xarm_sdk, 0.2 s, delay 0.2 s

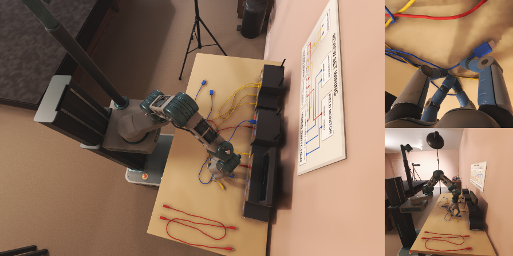R 505 -157 30, -19 3 -98, -17 -99 0, 13, tips 0 -16 157, 48 0 157, 0 16 158, 7 0 143. Base. Camera 506 -336 1064, -13 36 -92, 99 11 -10
arm.set_servo_cartesian([505.0, -157.4, 29.6, 179.9, 11.4, -10.0])
arm.set_gripper_position(69)
arm.move_thumb(0.0, -16.0, 157.3)
arm.move_index(48.2, 0.0, 157.5)
arm.move_middle(0.0, 16.1, 157.6)
arm.move_ring(7.2, 0.0, 142.8)
base.move(0.0, 0.0, 0.0)

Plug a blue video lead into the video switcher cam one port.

arm.set_servo_cartesian([494.1, -155.8, 43.6, 179.8, 10.7, -10.1])
arm.set_gripper_position(68)
arm.move_thumb(0.0, -16.2, 157.3)
arm.move_index(47.0, 0.0, 157.0)
arm.move_middle(0.0, 16.4, 157.8)
arm.move_ring(6.7, 0.0, 143.6)
